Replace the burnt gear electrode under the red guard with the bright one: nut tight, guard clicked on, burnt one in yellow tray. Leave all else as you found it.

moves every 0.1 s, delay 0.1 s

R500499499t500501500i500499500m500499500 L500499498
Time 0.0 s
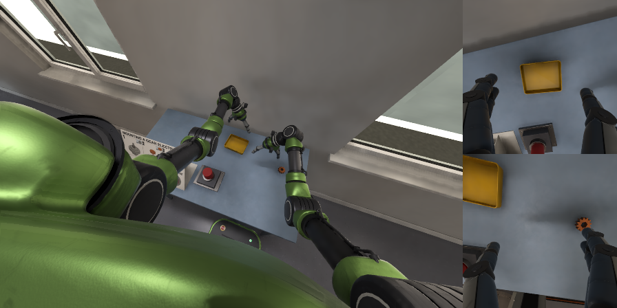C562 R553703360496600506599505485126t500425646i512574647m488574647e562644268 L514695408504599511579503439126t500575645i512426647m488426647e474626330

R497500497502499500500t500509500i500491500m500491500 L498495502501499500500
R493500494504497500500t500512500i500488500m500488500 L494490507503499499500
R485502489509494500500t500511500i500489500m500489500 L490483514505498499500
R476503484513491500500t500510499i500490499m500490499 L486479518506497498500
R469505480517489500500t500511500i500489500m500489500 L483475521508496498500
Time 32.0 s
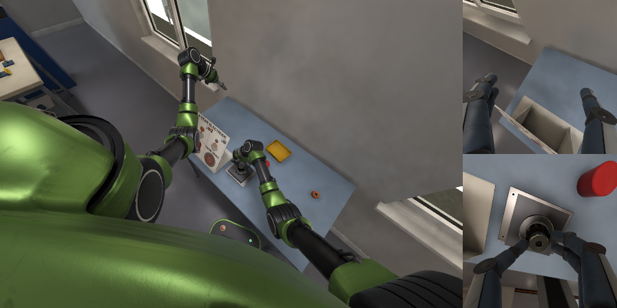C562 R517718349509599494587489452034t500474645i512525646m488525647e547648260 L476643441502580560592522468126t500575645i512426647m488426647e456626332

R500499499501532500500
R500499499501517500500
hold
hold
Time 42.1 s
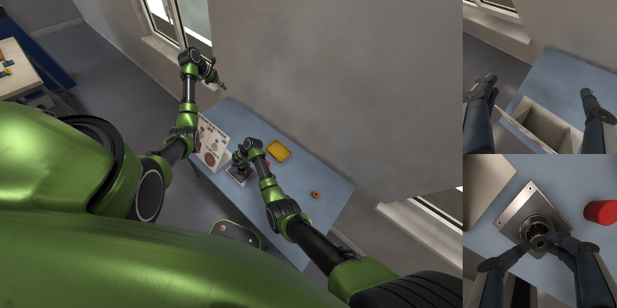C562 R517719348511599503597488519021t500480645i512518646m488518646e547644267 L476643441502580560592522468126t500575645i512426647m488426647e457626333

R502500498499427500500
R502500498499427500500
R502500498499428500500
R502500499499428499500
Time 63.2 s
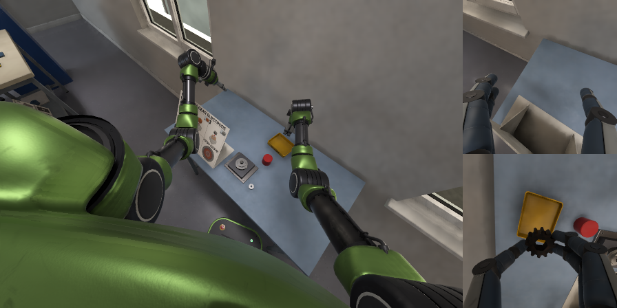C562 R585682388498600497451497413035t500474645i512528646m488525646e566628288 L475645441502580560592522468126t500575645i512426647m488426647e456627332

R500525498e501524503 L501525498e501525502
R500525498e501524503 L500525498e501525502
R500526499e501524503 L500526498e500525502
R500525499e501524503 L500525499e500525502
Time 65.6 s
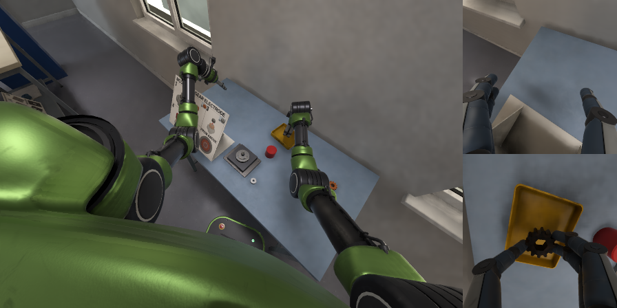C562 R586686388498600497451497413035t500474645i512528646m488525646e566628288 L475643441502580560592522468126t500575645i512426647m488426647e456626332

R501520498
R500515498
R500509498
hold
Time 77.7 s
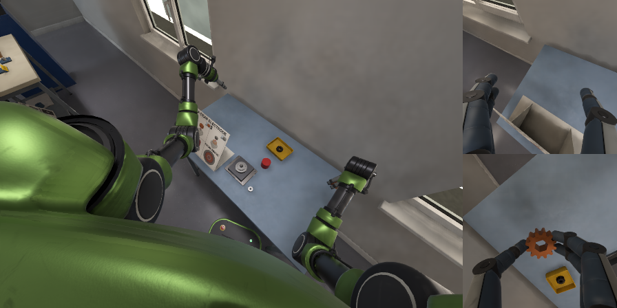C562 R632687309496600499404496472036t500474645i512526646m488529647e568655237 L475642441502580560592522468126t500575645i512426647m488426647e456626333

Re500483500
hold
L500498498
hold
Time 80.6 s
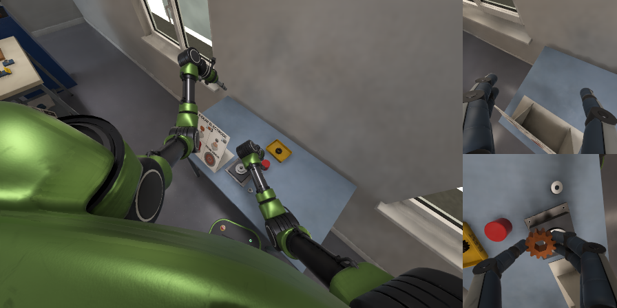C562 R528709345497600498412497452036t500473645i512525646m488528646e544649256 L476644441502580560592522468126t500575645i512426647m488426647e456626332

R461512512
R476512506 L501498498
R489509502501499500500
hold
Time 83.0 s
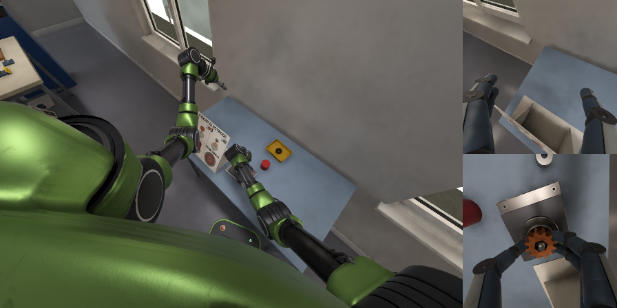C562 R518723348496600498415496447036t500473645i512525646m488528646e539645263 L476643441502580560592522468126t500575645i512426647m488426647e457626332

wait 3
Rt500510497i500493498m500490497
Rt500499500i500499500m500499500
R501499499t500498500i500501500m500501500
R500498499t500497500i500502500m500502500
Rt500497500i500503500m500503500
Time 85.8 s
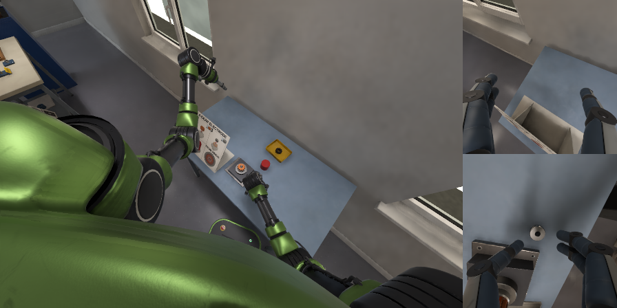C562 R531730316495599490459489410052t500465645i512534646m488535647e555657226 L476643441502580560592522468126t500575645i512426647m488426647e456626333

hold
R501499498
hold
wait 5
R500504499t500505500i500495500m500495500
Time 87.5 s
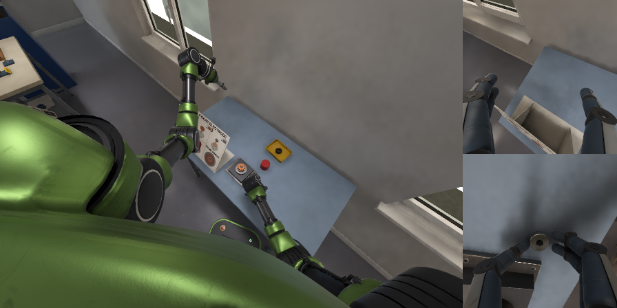C562 R531739316496599490459489410033t500475644i512525646m488525646e554657228 L476643441502580560592522468126t500575645i512426647m488426647e456626333

Rt500497501
hold
hold
Rt500498500
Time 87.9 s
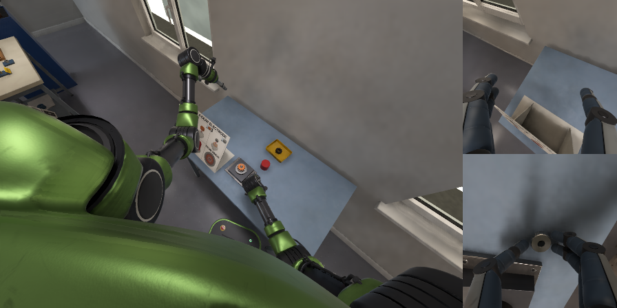C562 R531740317496599490459489410036t500473645i512526647m488526647e554657228 L476643441502580560592522468126t500575645i512426647m488426647e456626333

Rm500501500
R501500499
Rt500499501
Rt500499501
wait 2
Rt500504500i500495500m500496500
Rt500505500m500495500
Rt500505500i500494500m500495500
Rt500505500i500494500m500495500
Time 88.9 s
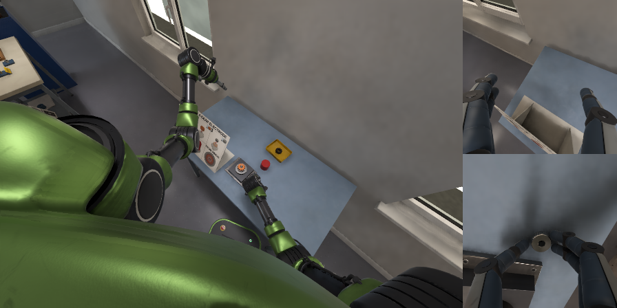C562 R531740317496599490459489409031t500475646i512523647m488524647e555657228 L476643441502580560592522468126t500575645i512426647m488426647e456626333

Rt500505500i500494500m500495500
Rt500501500i500500499m500495500
Rt500505498i500495498m500497499
Rt500513495i500489496m500491497
Rt500519492i500484495m500486495
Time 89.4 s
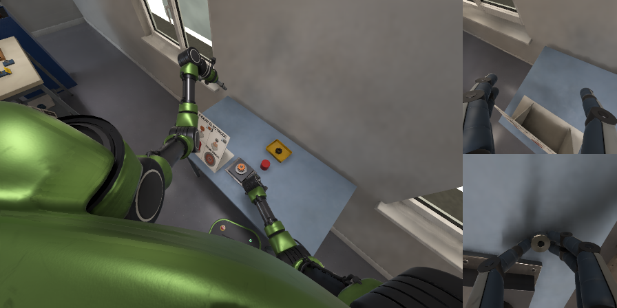C562 R531740317496599490459489409025t500478646i512520647m488520647e555657228 L476643441502580560592522468126t500575645i512426647m488426647e456626333

Rt500515494i500488496m500489496
Ri500488496m500489496
R500493499t500514495
R500485501
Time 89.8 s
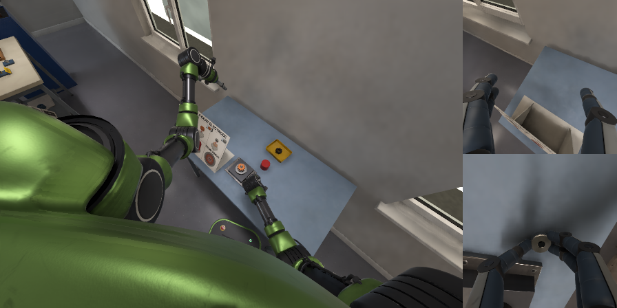C562 R531740316496599490459489410022t500480645i512519646m488519647e554657228 L476643441502580560592522468126t500575645i512426647m488426647e456626333

R497472509500498500500
R492461519500496500500
R487454532500494500500t500515495i500487496m500488496
R482452542500492500500t500517494i500485495m500486495
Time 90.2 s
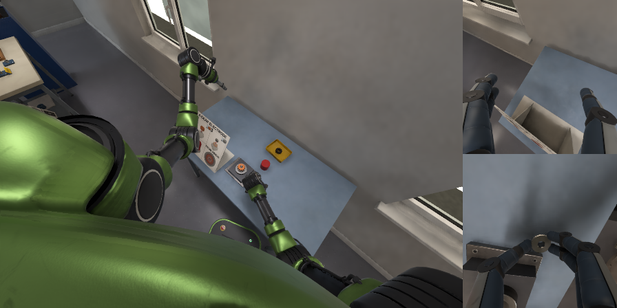C562 R530731320496599490461489409022t500480645i512519646m488519646e553656231 L476643441502580560592522468126t500575645i512426647m488426647e456626333

R479453548500491500500t500519492i500484494m500485494
R478455551500490500500t500520492i500483494m500484494
R478463552500490501500
R479473550500491501500
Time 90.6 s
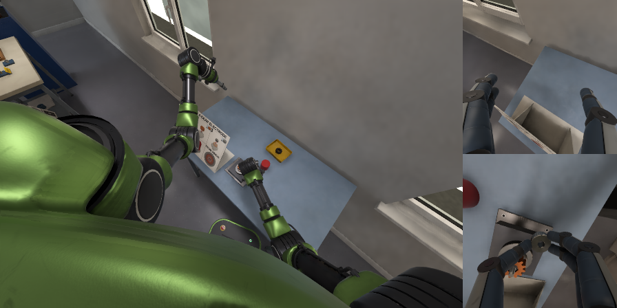C562 R523717336497599490470489405022t500480645i512519646m488519646e548653245 L476643441502580560592522468126t500575645i512426647m488426647e456626333

R484488538500493501500
R490500525501495500500
R496505511
hold
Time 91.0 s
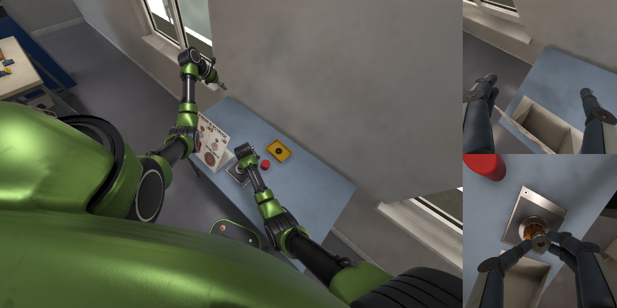C562 R518713347497599489477489403022t500480645i512519646m488519646e545650254 L476644441502580560592522468126t500575645i512426647m488426647e457626332

hold
hold
hold
R500499499
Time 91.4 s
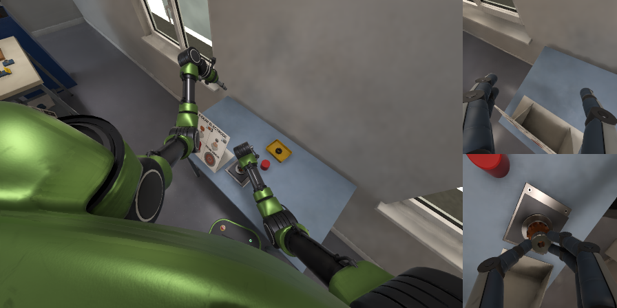C562 R518714349498599490478489403022t500480645i512519646m488519646e545649256 L476643441502580560592522468126t500575645i512426647m488426647e456626332

hold
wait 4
R500502499
R500505500
R500507500
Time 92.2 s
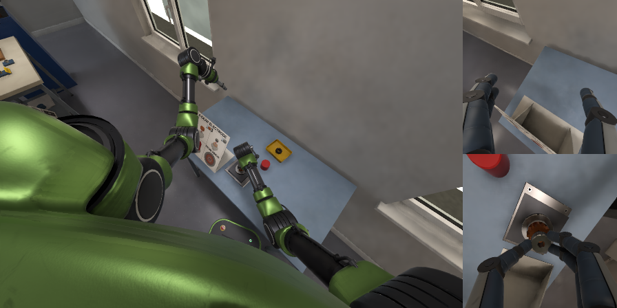C562 R518714349498599490478490403022t500480645i512519646m488519646e545649256 L476643441502580560592522468126t500575645i512426647m488426647e456626332

R500508499
R500508498
R501507498
R501504499
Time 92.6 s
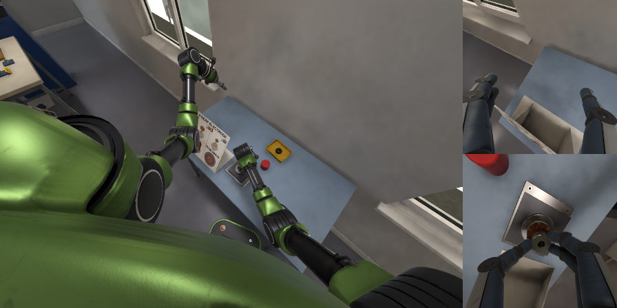C562 R518717349498599490478489403022t500480645i512519646m488519646e544649256 L476643441502580560592522468126t500575645i512426647m488426647e457626332

hold
R501501499
hold
hold
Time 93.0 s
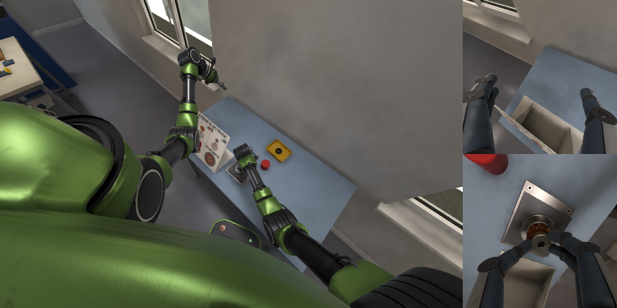C562 R518718349497599490478490403022t500481644i512519646m488519646e544649257 L476643441502580560592522468126t500575645i512426647m488426647e457626333

R501501499500513500500
R502501499500527500500
R502501498500545500500
R502501498500559500500
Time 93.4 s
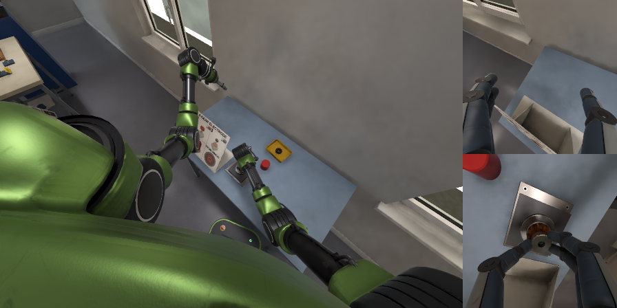C562 R518718349495599490457489411022t500480644i512519646m488519646e543648258 L476643441502580560592522468126t500575645i512426647m488426647e457626333

R502501498500568500500
R502501497500573499500
R502500497500574499500
R502500497499575499500
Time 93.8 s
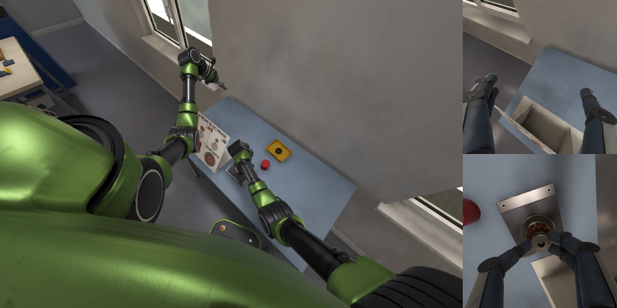C562 R518718349489599497407488466022t500480644i512519646m488519646e539644265 L476643441502580560592522468126t500575645i512426647m488426647e456626333

R501500497499574499500
R501500497499574499500
R500500497499574499500
R500500497499574499500
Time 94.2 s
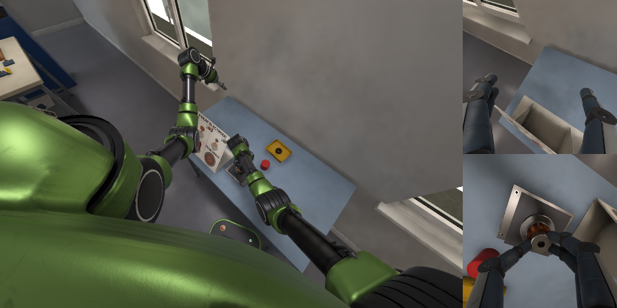C562 R518718349489599504407488535022t500480645i512519646m488519646e537639273 L476643441502580560592522468126t500575645i512426647m488426647e456626333

R500500497499574500500
R500500497498574500500
R500500498498575500500
R499500498499575500500
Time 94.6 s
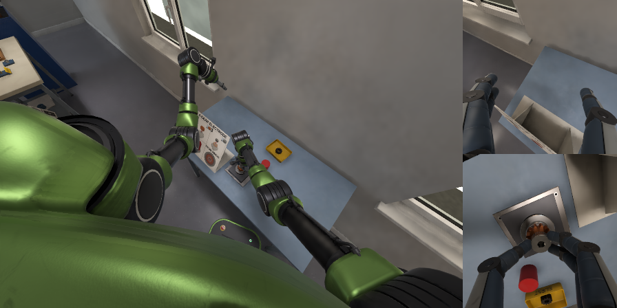C562 R518718348497599511472489595022t500480645i512519646m488519646e539634280 L476643441502580560592522468126t500575645i512426647m488426647e457626333

R499500498499575500500
R499500499499574501500
R499500499499574501500
R499500500500574501500
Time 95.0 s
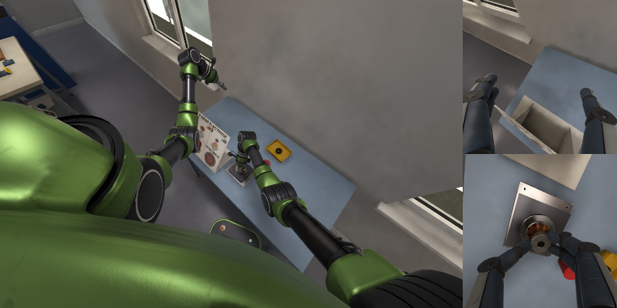C562 R517718348505599510542489590022t500480645i512519646m488519646e542636278 L476643441502580560592522468126t500575645i512426647m488426647e457626333

R500500500500575501500
R500500500500575501500
R500500500500575501500
R500500500500575501500
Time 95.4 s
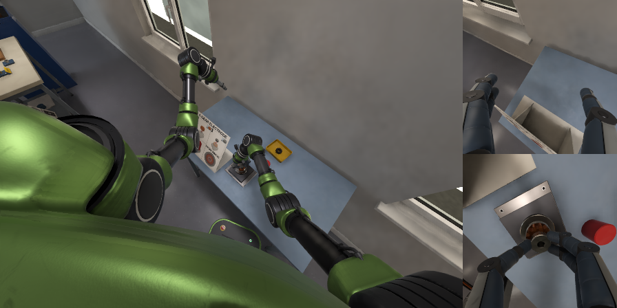C562 R517718348511599502597489521022t500480645i512519646m488519646e547644268 L476643441502580560592522468126t500575645i512426647m488426647e457626333

R501500500501575501500
R501500500501573501500
R501500500501564501500
R501500500501551501500
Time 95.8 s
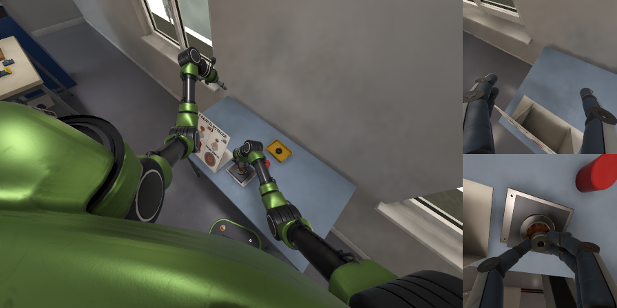C562 R517718349510599494587488452022t500480645i512519646m488519646e548647261 L476643441502580560592522468126t500575645i512426647m488426647e457626332

R501500500501533501500
R501500499501518500500
hold
hold
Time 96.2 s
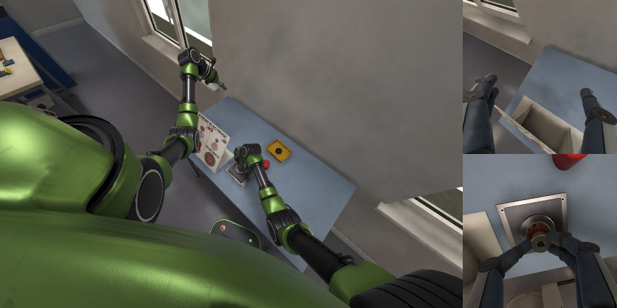C562 R517718349506599491564490424022t500480645i512519646m488519646e547649257 L476643441502580560592522468126t500575645i512426647m488426647e457626333

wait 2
R501499498t500510497i500491497m500492497
R502499498500498500500t500501500i500499500m500499500
R502499498500487500500t500499500i500501500m500501500
R501499498500473500500t500498500i500503500m500503500
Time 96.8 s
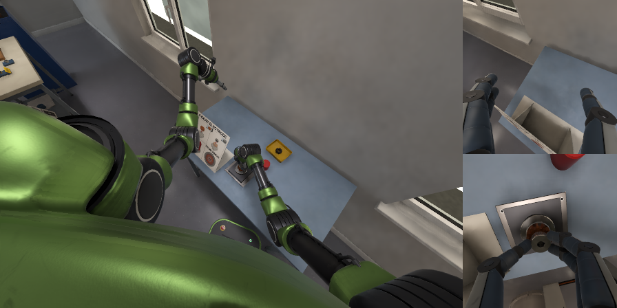C562 R517718349507599492564489424024t500478645i512520647m488519646e547649257 L476643441502580560592522468126t500575645i512426647m488426647e457626332

R501499497500454500500t500497500i500504500m500504500
R500499497500440500500
R500498498500430501500t500498499
R500498498500426502500
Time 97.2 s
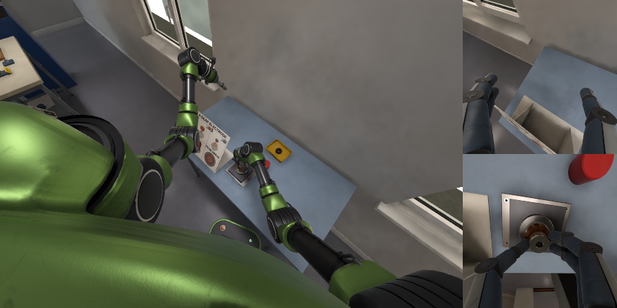C562 R518718348511599496593488464032t500474645i512523647m488523646e548647262 L476643441502580560592522468126t500575645i512426647m488426647e456626332

R500498498500425502500
R500498498500425502500
R500498499500425501500t500501500i500501500m500501500
R500498498500424501500t500500501i500502500
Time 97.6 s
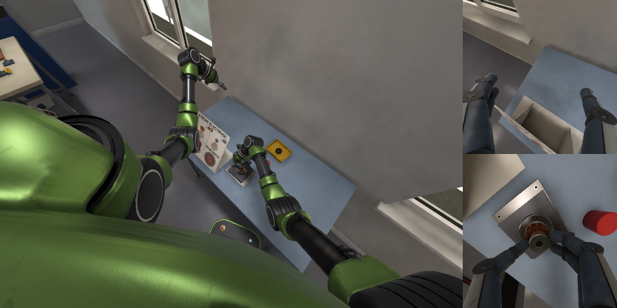C562 R518718348510599505589489545032t500474644i512524647m488524646e546641271 L476643441502580560592522468126t500575645i512426647m488426647e456626332

R500498498499424500500
R500498497499425500500i500501500m500501500
R501497497499425500500
R501497497499425500500
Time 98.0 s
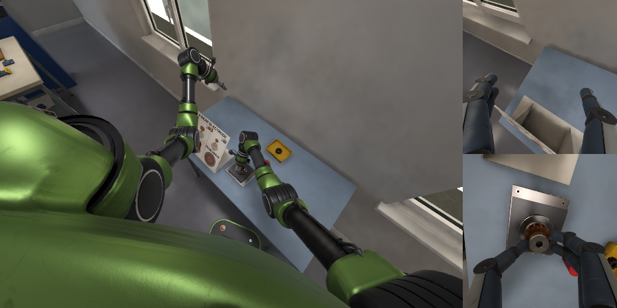C562 R518718348502599511526489596034t500474645i512525647m488525646e541635279 L476643441502580560592522468126t500575645i512426647m488426647e456626332

R501497498499425500500
R501498498500425499500t500499500
R501498498500424499500
R501499498500424499500
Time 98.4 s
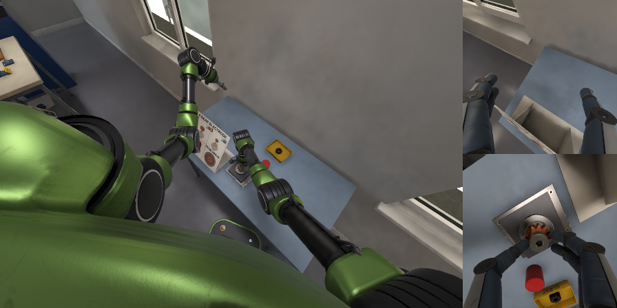C562 R518717348494599510455489589034t500474645i512525647m488525647e538634279 L476643441502580560592522468126t500575645i512426647m488426647e457626332

R501499498500424499500
R502499499500425499500
R502498499501425499500
R501498499501424500500
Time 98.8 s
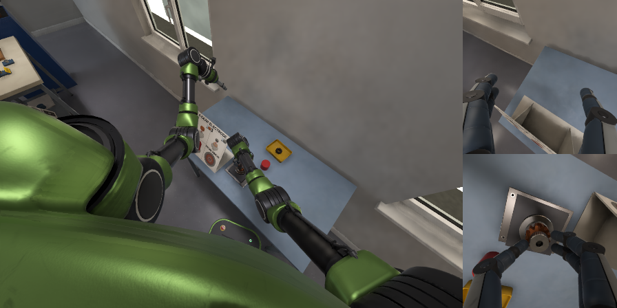C562 R518717348489599502404488525035t500473645i512525647m488525647e537639273 L476643441502580560592522468126t500575645i512426647m488426647e457626332

R501498499501424500500
R501499499501424500500
R501499499502425500500
R501499499502427500500
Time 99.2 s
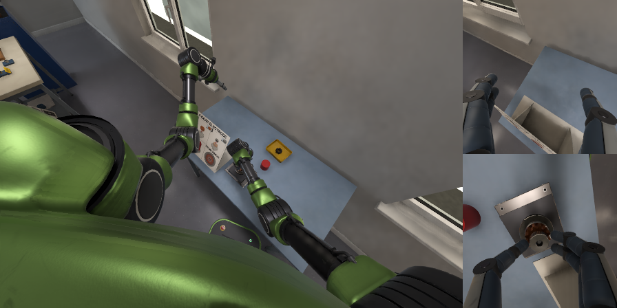C562 R517717348490599493418488445035t500473645i512525647m488525647e540645263 L476643441502580560592522468126t500575645i512426647m488426647e457626332

R501498500502435500500
R500498500502448500500
R500498500502466500500
hold
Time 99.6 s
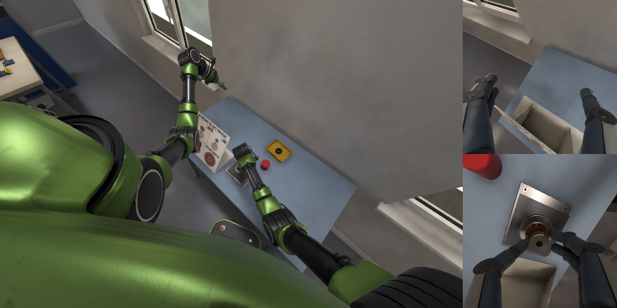C562 R517717349497599489477488403035t500473645i512525647m488525647e544649257 L476643441502580560592522468126t500575645i512426647m488426647e456626333

hold
hold
hold
hold
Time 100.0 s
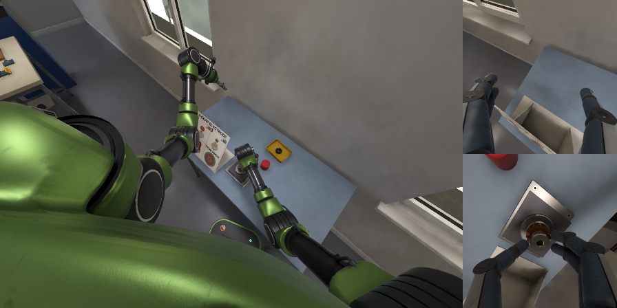C562 R518717349499599490492490401035t500473645i512525647m488525647e545649255 L476643441502580560592522468126t500575645i512426647m488426647e456626332

hold
R501500498t500504500i500495500m500496500
R501501498m500495500
Rt500504500i500495500
R500501499t500504500i500495500m500495500
R500501499t500499500i500495500m500495500
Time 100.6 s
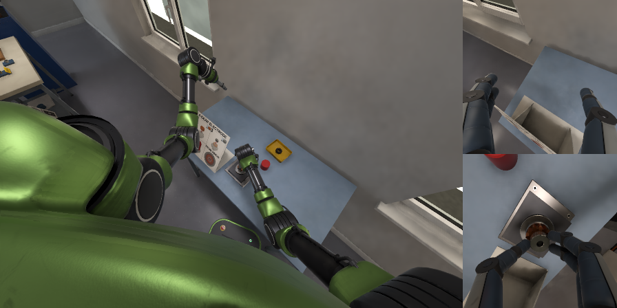C562 R518717349499599490492490401027t500477645i512521647m488521647e545650255 L476643441502580560592522468126t500575645i512426647m488426647e456626332

Rt500499500i500495500m500495500
R501501498t500504499i500497499m500497499
R501501499500502500500t500514496i500492497m500492497
R501501499500513500500t500521492i500486494m500487495
R501501499500527500500t500522491i500485494m500485494
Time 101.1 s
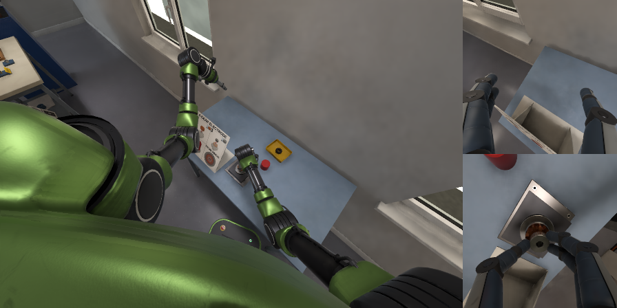C562 R518717349499599490492490401023t500478645i512518647m488518647e545649256 L476643441502580560592522468126t500575645i512426647m488426647e456626333

R501501498499545500500i500484494m500484494
R501500497500560500500
R501500497500570500500
R501500497500574499500
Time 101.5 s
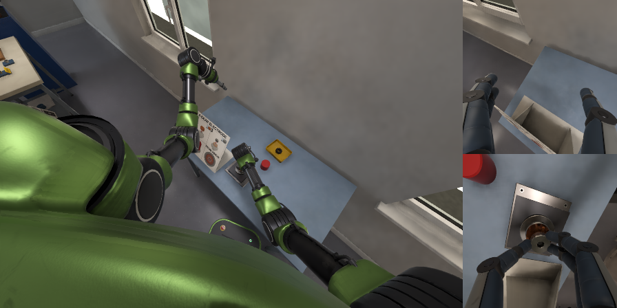C562 R518718349494599490453488412021t500480644i512517646m488518646e543648258 L476643441502580560592522468126t500575645i512426647m488426647e456626332

R501500497500575499500
R501500497499576499500
R500500497499576499500
R500500497499576499500
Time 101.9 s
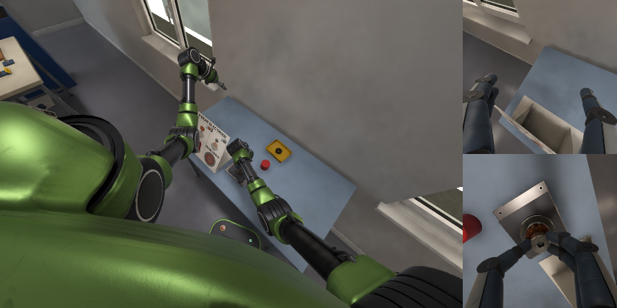C562 R518718348488599499402488486021t500480644i512518646m488518646e538642269 L476643441502580560592522468126t500575645i512426647m488426647e456626333

R500500498499576499500
R500500498499576499500
R500500498498576500500
R500500498498575500500
